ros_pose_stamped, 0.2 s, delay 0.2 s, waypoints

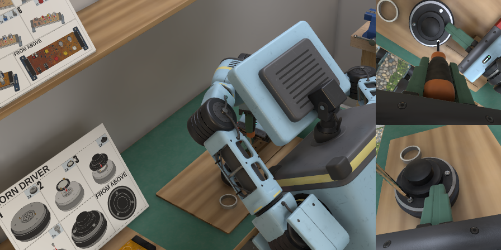R 488 -89 68, -1 84 -54, 100 1 1, 0. L 444 -84 206, 1 1 -100, 39 -92 -1, 29. Base. Camera -456 1145 1360, 55 -58 -60, -76 -64 -7
right_pose: {position: {x: 0.4881, y: -0.0890, z: 0.0676}, orientation: {x: -0.615, y: -0.624, z: -0.341, w: 0.340}}
right_gripper: {position: 0.0000}
left_pose: {position: {x: 0.4445, y: -0.0836, z: 0.2062}, orientation: {x: -0.980, y: -0.197, z: -0.006, w: 0.006}}
left_gripper: {position: 0.0288}
base: {forward: 0.0000, left: 0.0000, turn_left: 0.000}

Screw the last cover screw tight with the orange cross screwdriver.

right_pose: {position: {x: 0.4881, y: -0.0891, z: 0.0609}, orientation: {x: -0.619, y: -0.627, z: -0.332, w: 0.337}}
left_pose: {position: {x: 0.4455, y: -0.0837, z: 0.1991}, orientation: {x: -0.878, y: -0.478, z: -0.006, w: 0.009}}
left_gripper: {position: 0.0000}
base: {forward: 0.0000, left: -0.0002, turn_left: 0.001}
